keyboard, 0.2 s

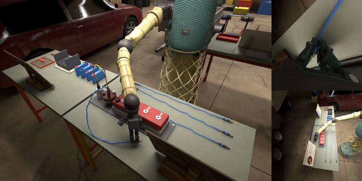R -36 768 509, 3 94 -33, -8 34 94, 14. Camera 815, -2 63 78, 100 4 0

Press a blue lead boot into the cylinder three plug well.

> r14 x14
